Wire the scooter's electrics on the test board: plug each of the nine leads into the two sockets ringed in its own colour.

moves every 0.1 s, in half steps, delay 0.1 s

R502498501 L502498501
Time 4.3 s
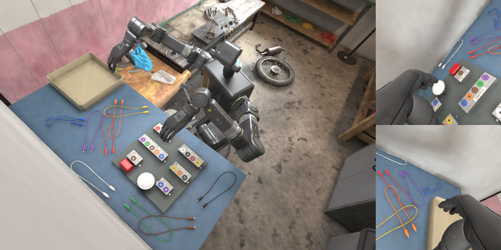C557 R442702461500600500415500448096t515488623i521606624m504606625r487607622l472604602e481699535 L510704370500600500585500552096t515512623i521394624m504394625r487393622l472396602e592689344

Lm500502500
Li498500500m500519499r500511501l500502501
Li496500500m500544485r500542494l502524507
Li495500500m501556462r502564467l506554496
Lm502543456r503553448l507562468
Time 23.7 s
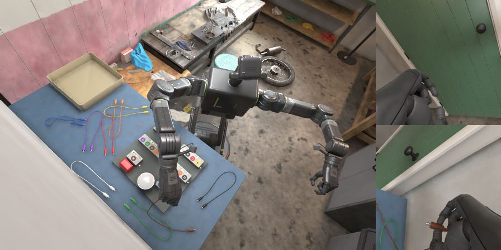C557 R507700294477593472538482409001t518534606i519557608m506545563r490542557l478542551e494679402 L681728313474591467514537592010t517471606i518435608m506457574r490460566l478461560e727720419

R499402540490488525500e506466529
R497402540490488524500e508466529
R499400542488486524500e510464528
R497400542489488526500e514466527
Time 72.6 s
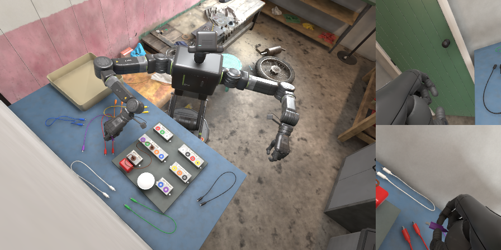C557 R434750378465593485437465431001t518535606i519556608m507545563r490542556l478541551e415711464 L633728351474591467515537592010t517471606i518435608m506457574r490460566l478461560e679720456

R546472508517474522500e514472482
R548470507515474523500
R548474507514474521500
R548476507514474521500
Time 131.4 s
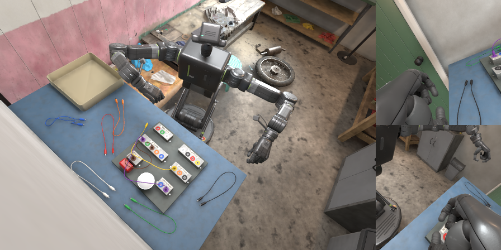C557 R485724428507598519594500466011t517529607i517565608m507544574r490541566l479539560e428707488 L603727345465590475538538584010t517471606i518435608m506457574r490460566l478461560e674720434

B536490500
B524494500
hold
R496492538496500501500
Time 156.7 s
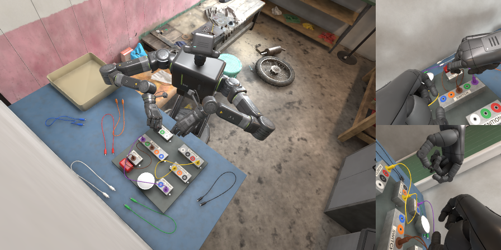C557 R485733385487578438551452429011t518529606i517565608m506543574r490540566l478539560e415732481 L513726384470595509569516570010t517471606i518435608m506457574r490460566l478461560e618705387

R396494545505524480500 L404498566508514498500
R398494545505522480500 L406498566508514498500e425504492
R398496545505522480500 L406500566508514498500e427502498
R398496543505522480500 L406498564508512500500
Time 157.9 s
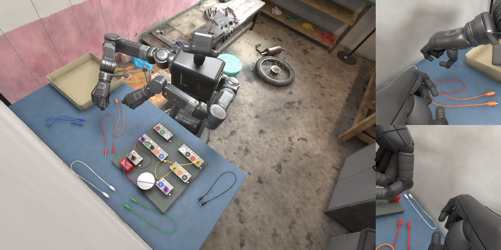C557 R420729411497588453486453413011t518529606i517565608m506543574r490540566l478539560e414721535 L455725423481592533587501549010t517471606i518435608m506457574r490460566l478461560e556699395

R405500541505522482500 L480500516502502499500e501506498
R417500538504518484500 L491500507e508508492
R438500530503512489500
R456502523502508493500
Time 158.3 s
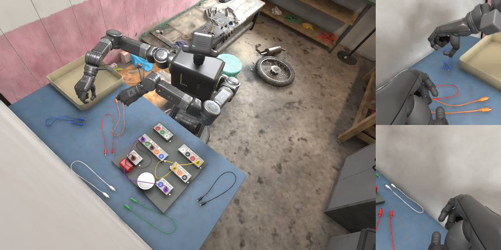C557 R401728419503590457466460415011t518529606i517565608m506543574r490540566l478539560e415720540 L449725426482592535588500547010t517471606i518435608m506457574r490460566l478461560e551697398

R477504515
R490504509
hold
hold
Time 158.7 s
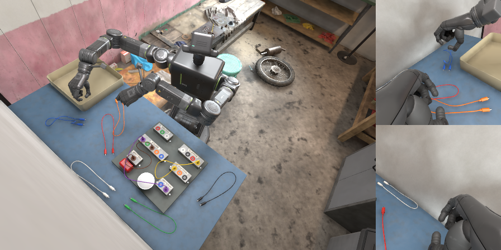C557 R395728421504590457462462416011t518529606i517565608m506543574r490540566l478539560e415719540 L449725426482592535588500547010t517471606i518435608m506457574r490460566l478461560e551697398

hold
hold
L499502504
R497502505 L500504506
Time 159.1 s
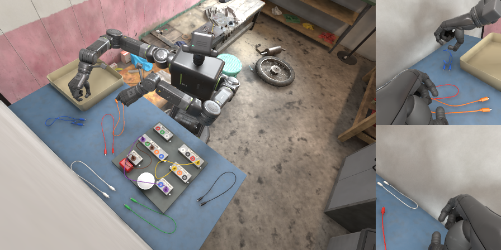C557 R395728421504590458462462416011t518529606i517565608m506543574r490540566l478539560e415719540 L449725426482592535588500547010t517471606i518435608m506457574r490460566l478461560e551697398

hold
hold
hold
B501503494
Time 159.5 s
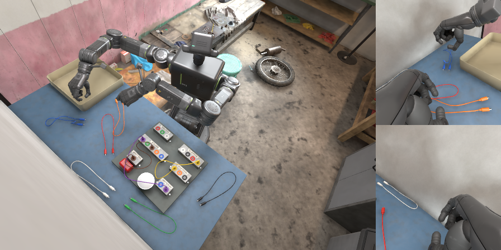C557 R395728421504590457462462416011t518529606i517565608m506543574r490540566l478539560e415719540 L449725426481592535588500547010t517471606i518435608m506457574r490460566l478461560e551697398

B500503483
B499503465
B499503448
B498501440
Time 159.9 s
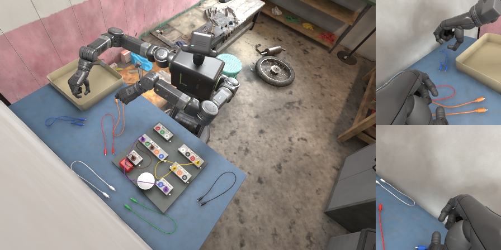C557 R393728426502591458460462417011t518529606i517565608m506543574r490540566l478539560e418719547 L448725429483592535589500545010t517471606i518435608m506457574r490460566l478461560e547697398

B497498444
B496495451
B495496460
B496497477
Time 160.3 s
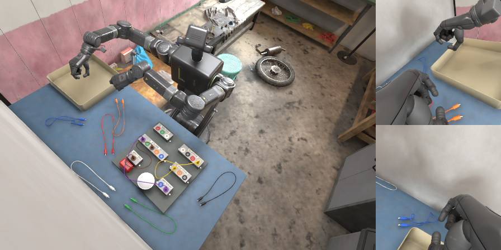C557 R382728459494590457444461426011t518529606i517565608m506543574r490540566l478539560e427721565 L437725452490592537596500526010t517471606i518435608m506457574r490460566l478461560e531699397

R508494498 L508496498
hold
hold
hold
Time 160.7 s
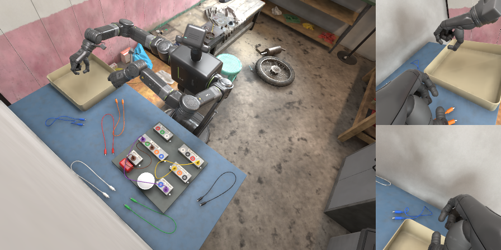C557 R381728465493590458442462428011t518529606i517565608m506543574r490540566l478539560e429721570 L435726456491592538597500523010t517471606i518435608m506457574r490460566l478461560e528699399

hold
hold
hold
L506516500e500498500
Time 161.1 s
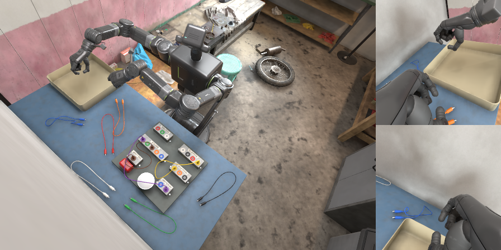C557 R381729466493590458441462428011t518529606i517565608m506543574r490540566l478539560e429721570 L435726456491592538597500523010t517471606i518435608m506457574r490460566l478461560e527699399

L506540498e504508493
L508570498e503528487
L510592497e501548483
L512606497e503552482
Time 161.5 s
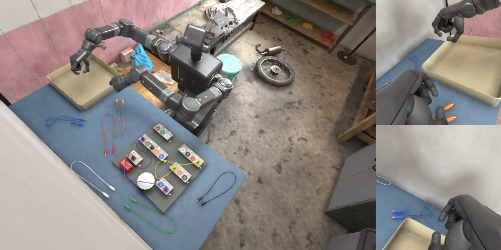C557 R381729466493590458441462428011t518529606i517565608m506543574r490540566l478539560e429721570 L436737456491592538597500523010t517471606i518435608m506457574r490460566l478461560e528702397

L512602497
L510588499
L508574500
L504550499
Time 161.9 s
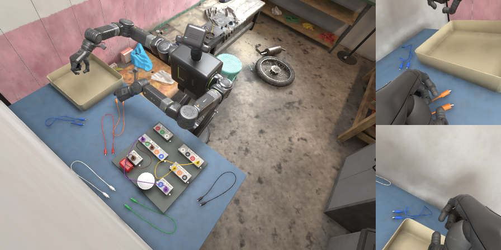C557 R381729466493590458441462428011t518529606i517565608m506543574r490540566l478539560e429721570 L437758455491592538597500523010t517471606i518435608m506457574r490460566l478461560e529713394

L504532501
L502514501
hold
hold
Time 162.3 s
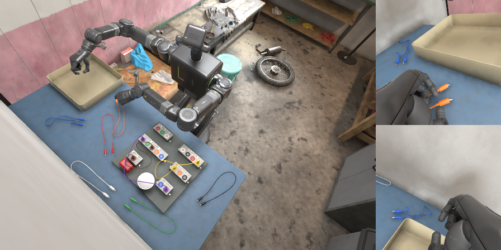C557 R381729466493590458441462428011t518529606i517565608m506543574r490540566l478539560e429721570 L437764456491592538597500523010t517471606i518435608m506457574r490460566l478461560e529718393

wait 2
L504496499
L503494497
L503494497
hold
L504496499
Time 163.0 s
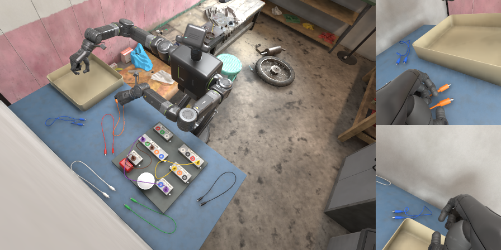C557 R381729466493590458441462428011t518529606i517565608m506543574r490540566l478539560e429721570 L438764455491592538597500523010t517471606i518435608m506457574r490460566l478461560e529718393

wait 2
L496504501
L490512503501502502500
L487518506501504502500e487508512
L485520506500506500500
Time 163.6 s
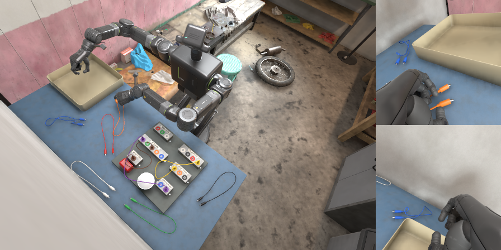C557 R381729466493590458441462428011t518529606i517565608m506543574r490540566l478539560e429721570 L437764455491592538597500522010t517471606i518435608m506457574r490460566l478461560e529719394

L489524505
L496532501
L502532499
L504524499
